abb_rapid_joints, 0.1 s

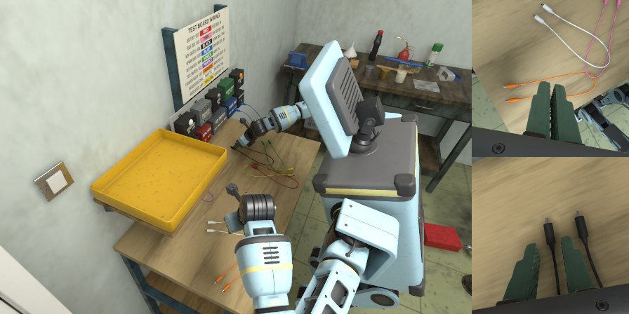R joints 105 45 -98 90 46 -57 72, 659 -296 43, 60 -10 -79, -17 -99 0, 25. L joints 118 87 -64 140 -74 83 -164, 352 299 276, 34 -28 -90, -64 -77 0, 4. Torso joints 426. Base. Camera 143 738 981, 34 -67 -66, -89 -46 1
T_ROB_R: MoveAbsJ [104.8,45.4,-98.4,90.2,45.9,-57.5,71.7], vmax, fine, tool0;
T_ROB_R: g_MoveTo 24.6;
T_ROB_L: MoveAbsJ [118.3,87.4,-64.3,140.1,-74.0,83.0,-164.0], vmax, fine, tool0;
T_ROB_L: g_MoveTo 3.6;
Set_torso [426.0];
Set_base [0.0,0.0,0.0];

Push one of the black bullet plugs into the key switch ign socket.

T_ROB_R: MoveAbsJ [103.2,43.2,-98.3,85.3,45.8,-54.8,70.3], vmax, fine, tool0;
T_ROB_L: g_MoveTo 6.8;
Set_base [0.1,0.0,0.0];
